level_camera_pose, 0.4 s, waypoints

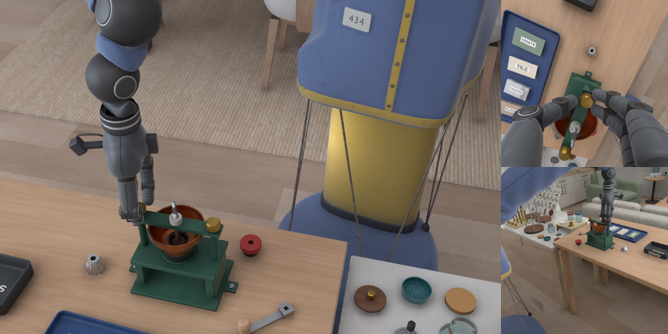R -199 739 724, 1 100 0, -4 0 100, 24, tips 0 -24 176, 15 23 178, -15 22 178. Camera 925, 0 67 74, 100 0 0
R450685431501600500496500600024t500500500i500500500m500500500

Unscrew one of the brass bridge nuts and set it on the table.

R450685431501600500569499572025i500499500
